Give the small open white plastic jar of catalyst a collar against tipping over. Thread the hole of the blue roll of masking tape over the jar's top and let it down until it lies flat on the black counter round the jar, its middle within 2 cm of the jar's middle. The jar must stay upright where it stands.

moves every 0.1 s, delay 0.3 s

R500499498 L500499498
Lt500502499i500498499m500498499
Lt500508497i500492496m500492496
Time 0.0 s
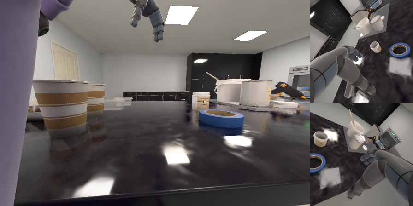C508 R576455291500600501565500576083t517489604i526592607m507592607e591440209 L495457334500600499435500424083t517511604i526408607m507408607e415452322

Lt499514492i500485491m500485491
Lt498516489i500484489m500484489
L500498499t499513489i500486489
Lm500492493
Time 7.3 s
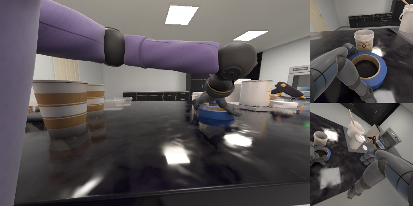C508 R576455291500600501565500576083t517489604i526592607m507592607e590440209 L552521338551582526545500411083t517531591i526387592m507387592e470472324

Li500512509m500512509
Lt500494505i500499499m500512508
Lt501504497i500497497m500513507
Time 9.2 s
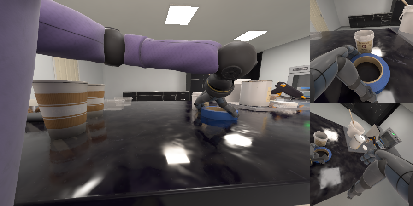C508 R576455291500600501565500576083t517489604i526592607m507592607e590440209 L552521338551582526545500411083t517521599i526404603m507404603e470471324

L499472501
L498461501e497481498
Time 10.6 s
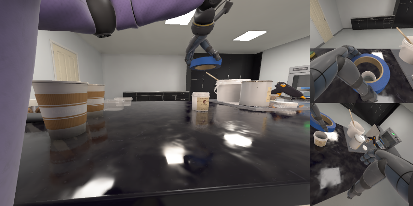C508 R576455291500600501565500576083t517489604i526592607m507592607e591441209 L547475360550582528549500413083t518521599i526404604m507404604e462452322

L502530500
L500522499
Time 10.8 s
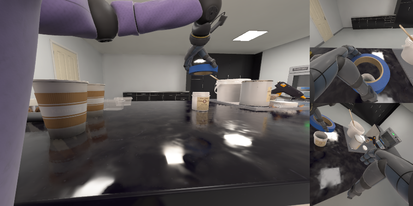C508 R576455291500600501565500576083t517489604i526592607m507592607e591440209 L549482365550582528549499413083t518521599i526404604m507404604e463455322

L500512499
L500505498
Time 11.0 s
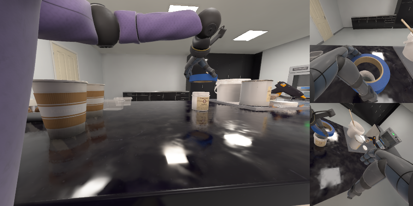C508 R576455291500600501565500576083t517489604i526592607m507592607e590440209 L550491366551581529550500413083t517521599i526404604m507404604e464459323

L499500498
hold
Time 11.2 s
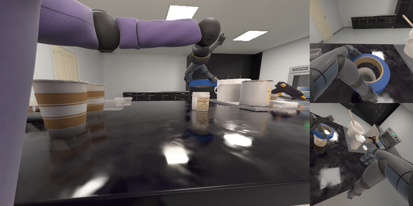C508 R576455291500600501565500576083t517489604i526592607m507592607e590440209 L550495366551581529550500413083t517521599i526404604m507404604e464462324

Lt502483506i500523503
hold
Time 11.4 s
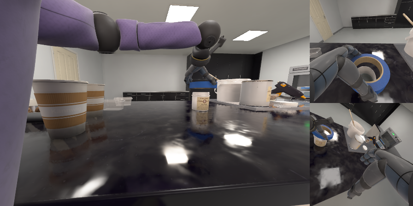C508 R576455291500600501565500576083t517489604i526592607m507592607e590440209 L550496366551581529550500413083t517521599i526404604m507404604e464462324

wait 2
L497500497502500499500
L494502495503500498500
L494504496503500498500
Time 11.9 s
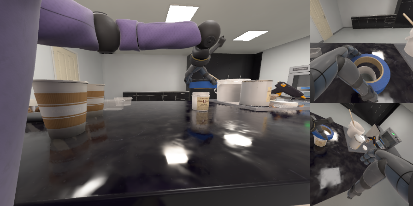C508 R576455291500600501565500576083t517489604i526592607m507592607e590440209 L550496366551581529550500413083t518521599i526405605m507405605e464462324

L496504498t500483505
L498506498
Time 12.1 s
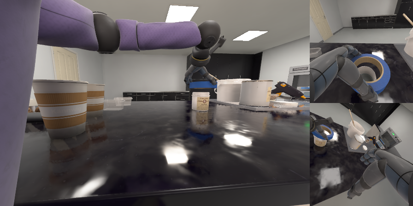C508 R576455291500600501565500576083t517489604i526592607m507592607e590440209 L550496365551581530550500413083t518521599i526405605m507405605e463463325

L499507498
L500509499
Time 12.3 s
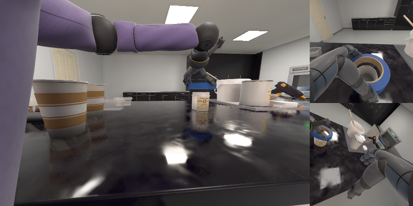C508 R576455291500600501565500576083t517489604i526592607m507592607e591440209 L548497365552579531550501413083t518521599i526405605m507405605e461463325

L500509499
L499512499
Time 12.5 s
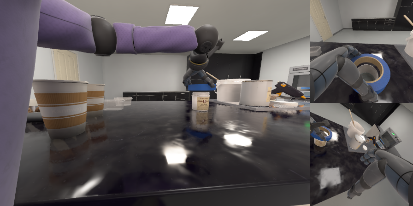C508 R576455291500600501565500576083t517489604i526592607m507592607e590440209 L548499365553579532550502413083t518521599i526404605m507404605e461464326

L499515499e503506500
L499518499e503507500
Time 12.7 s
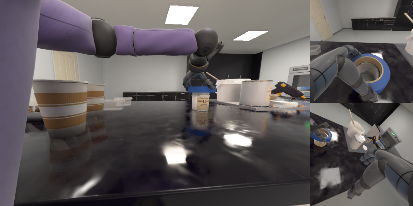C508 R576455291500600501565500576083t517489604i526592607m507592607e590440209 L548501365553579531550501413083t518521599i526404605m507404605e461465326

L500519499e505509500
L500521499
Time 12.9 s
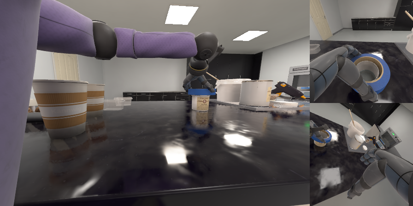C508 R576455291500600501565500576083t517489604i526592607m507592607e590440209 L548504364553579532550502413083t518521599i526404605m507404605e461467326

L500519499t500485505m500514503
L499516499
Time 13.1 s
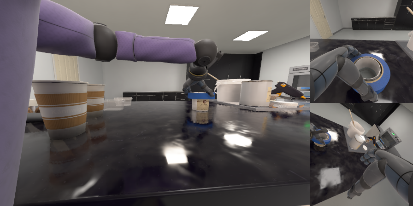C508 R576455291500600501565500576083t517489604i526592607m507592607e590440209 L548508365553579531550501413083t518521599i526404605m507404605e461468326

L499513499
L499508499
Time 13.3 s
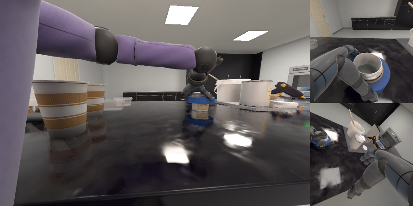C508 R576455291500600501565500576083t517489604i526592607m507592607e591440209 L548513365552579531550501413083t518521599i526404605m507404605e462470326

L499505499
hold
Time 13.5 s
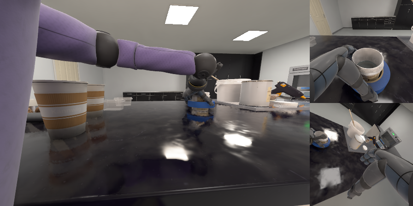C508 R576455291500600501565500576083t517489604i526592607m507592607e591440209 L548517365553579531550501413083t518521599i526404605m507404605e462472327

hold
hold
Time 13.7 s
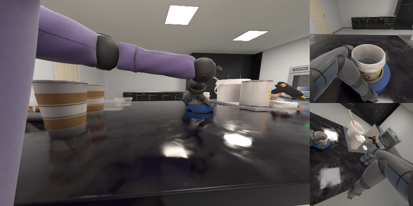C508 R576455291500600501565500576083t517489604i526592607m507592607e590440209 L548520365553579531550501413083t518521599i526405605m507405605e462474327

L500498499t501492504i500512503m500507502
Lt500499500i500499500m500499500
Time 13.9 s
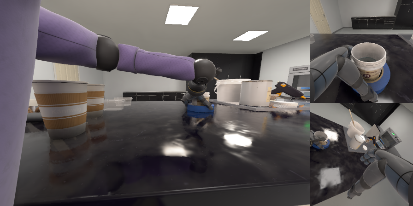C508 R576455291500600501565500576083t517489604i526592607m507592607e590440209 L548520365553579531550501413083t518521599i526405605m507405605e462474327

Lt499502499i500498499m500498499
Lt500503497i500496497m500496497
Lt500507495i500492493m500493494
Lt500505495i500492493
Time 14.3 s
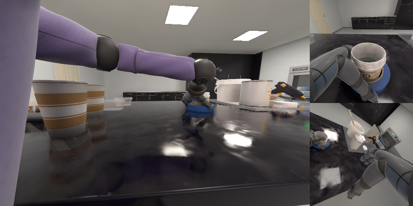C508 R576455291500600501565500576083t517489604i526592607m507592607e590440209 L548520365553579531550501413083t518522599i526404605m507404605e462474327

Lt499503496
Lt499500499i500498498
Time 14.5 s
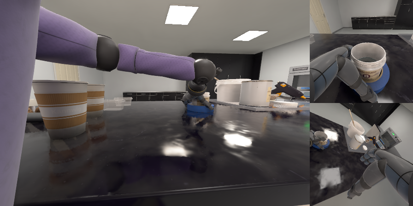C508 R576455291500600501565500576083t517489604i526592607m507592607e590440209 L548520365553579531550501413083t517523598i526401603m507401603e462474327

L499499498t500503496i500492494m500492494
L498499496t501503497
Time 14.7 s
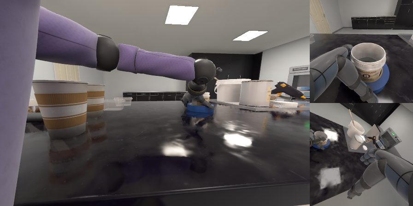C508 R576455291500600501565500576083t517489604i526592607m507592607e591440209 L548520365553579531550501413083t517527595i526396599m507396599e462474327

L496497495t500503497i500494495m500494495
L494495495
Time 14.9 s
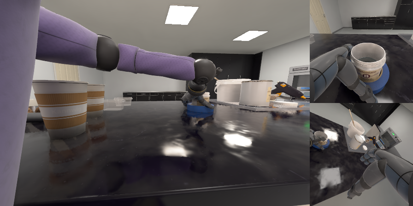C508 R576455291500600501565500576083t517489604i526592607m507592607e590440209 L548520364553579531550501413083t517528593i526393597m507393597e462474327

L491490494
L487484492
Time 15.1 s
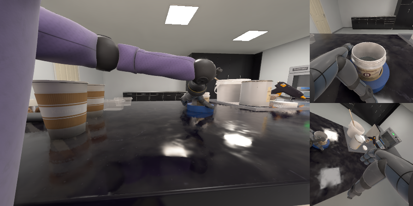C508 R576455291500600501565500576083t517489604i526592607m507592607e591440209 L548520364553579531550501413083t517530591i526388593m507388593e462474327

L483476490e486485502
L480467489
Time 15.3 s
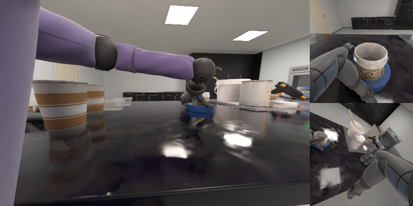C508 R576455291500600501565500576083t517489604i526592607m507592607e590440209 L546519363553579531550501413083t517531590i526387592m507387592e461474327

L480461488
L482458488
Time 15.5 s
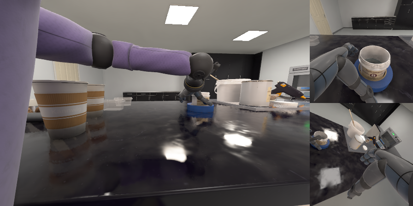C508 R576455291500600501565500576083t517489604i526592607m507592607e590440209 L543516361553579531550501413083t517531590i526387592m507387592e458472328

L485461490
L488468492e490485498
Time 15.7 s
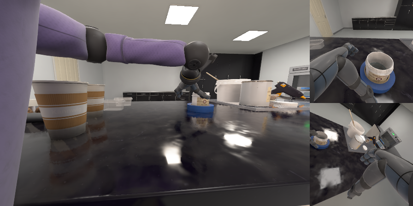C508 R576455291500600501565500576083t517489604i526592607m507592607e591440209 L539508359553579531550501413083t517531590i526387592m507387592e454468328

L492476494e493488498
L495484496e499492498
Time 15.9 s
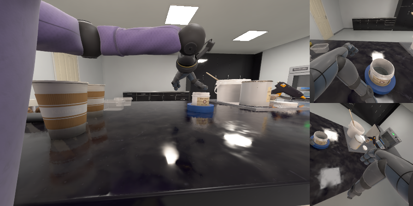C508 R576455291500600501565500576083t517489604i526592607m507592607e591441209 L536499357553579531550501413083t517531590i526387592m507387592e450465328

L498491498
L499496499
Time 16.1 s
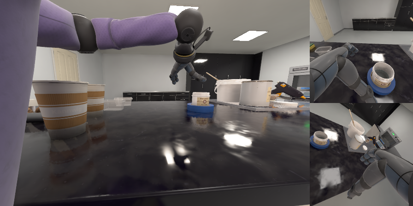C508 R576455291500600501565500576083t517489604i526592607m507592607e591441209 L533493356553579531550501413083t517531590i526387592m507387592e447461328

hold
hold
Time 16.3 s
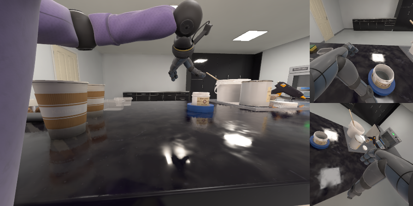C508 R576455291500600501565500576083t517489604i526592607m507592607e591441209 L533491355553579531550501413083t517531590i526387592m507387592e446459327

hold
hold
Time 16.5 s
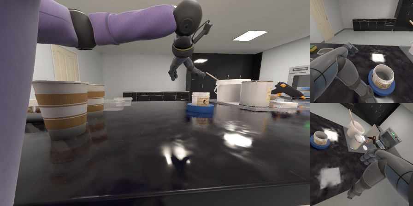C508 R576455291500600501565500576083t517489604i526592607m507592607e591441209 L533491355553579531550501413083t517531590i526387592m507387592e446459327

hold
hold
